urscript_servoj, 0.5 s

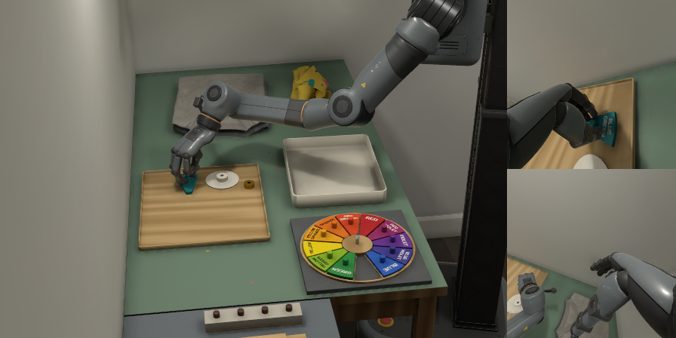R joints 107 33 -67 71 -106 88 -120, 588 91 488, 0 0 -100, 100 0 0, 96, tips 17 -13 122, 29 106 123, 6 107 125, -18 107 121. L joints 32 13 -26 58 -16 -76 86, 676 267 35, 4 7 -100, -58 -81 -8, 19, tips 17 -28 123, 25 -63 124, 6 -65 124, -13 -40 67. Torso joints 716. Base. Camera 129 2055 1189, 17 -83 -52, -98 -18 -3
servoj([1.8759, 0.5770, -1.1726, 1.2343, -1.8446, 1.5357, -2.0938]) # right
rq_move(0) # right
set_thumb([0.017, -0.013, 0.122]) # right
set_index([0.029, 0.106, 0.123]) # right
set_middle([0.006, 0.107, 0.125]) # right
set_ring([-0.018, 0.107, 0.121]) # right
servoj([0.5628, 0.2265, -0.4530, 1.0100, -0.2773, -1.3191, 1.4936]) # left
rq_move(203) # left
set_thumb([0.017, -0.028, 0.123]) # left
set_index([0.025, -0.063, 0.124]) # left
set_middle([0.006, -0.065, 0.124]) # left
set_ring([-0.013, -0.040, 0.067]) # left
set_torso([0.716])
set_base([0.000, 0.000, 0.0000])

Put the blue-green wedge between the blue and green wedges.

servoj([0.5612, 0.2252, -0.4534, 1.0053, -0.2780, -1.3127, 1.4966]) # left
rq_move(236) # left
set_thumb([0.017, -0.034, 0.123]) # left
set_index([0.025, -0.057, 0.124]) # left
set_middle([0.006, -0.056, 0.124]) # left
set_ring([-0.013, -0.040, 0.066]) # left
set_base([0.000, 0.000, -0.0002])
